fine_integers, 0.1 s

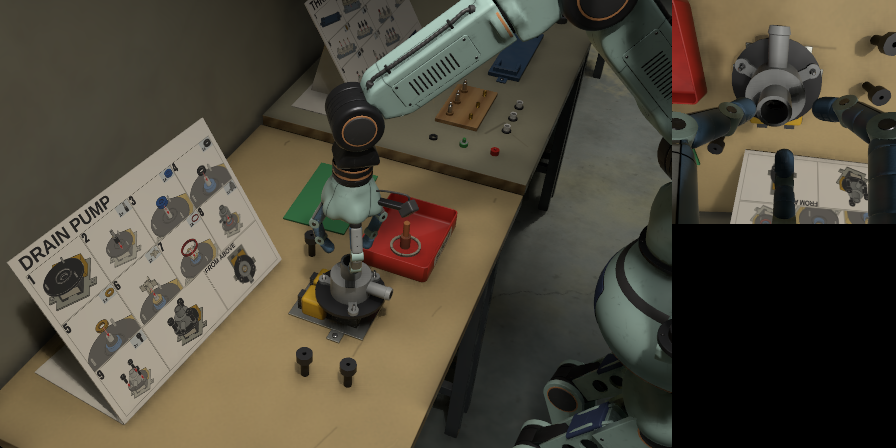R 400 345 155, 1 0 -100, 30 95 0, 52, tips 0 -34 146, 30 17 146, -30 17 147. Base. Camera -73 1094 976, 42 -63 -65, -83 -56 1
39970,34467,15534,4818,30987,62,5248,0,-3405,14631,2980,1704,14622,-2963,1739,14676,0,0,0

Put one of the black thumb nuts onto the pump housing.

39693,38261,15933,-500,31427,-16,5244,0,-3422,14629,2957,1655,14621,-2951,1723,14669,-14,-4,0
